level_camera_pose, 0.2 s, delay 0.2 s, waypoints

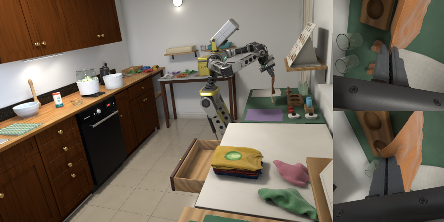R 760 452 1917, 49 87 8, -84 44 33, 2. L 832 451 2100, 36 89 -28, -84 44 32, 2. Base. Camera 1501, -4 31 95, 99 14 0
R690613729549587508416544533002 L708613775536589472416544532002 B500500500

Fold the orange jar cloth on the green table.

R694622727559580509422554530000 L713621773546583468422555530000
